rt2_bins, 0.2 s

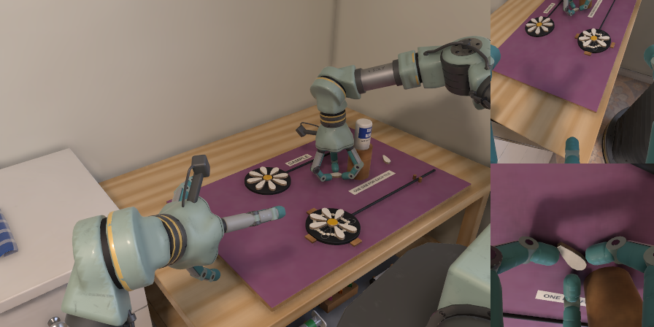R 558 -345 813, -11 -6 -99, -30 -95 9, 29, tips 0 -22 132, 20 11 133, -20 11 133. L 416 127 1015, 29 -83 -48, -78 -49 39, 142, tips 0 82 147, 71 -41 147, -71 -41 147. Base. Camera 12 445 1430, 64 -57 -52, -68 -73 -3

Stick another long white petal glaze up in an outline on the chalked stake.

0 127 128 128 128 128 128 202 128 128 128 128 128 128 128 128 128 128 128 128 128 128 128 0 128 128 128 128 128 128 128 128 128 128 128 128
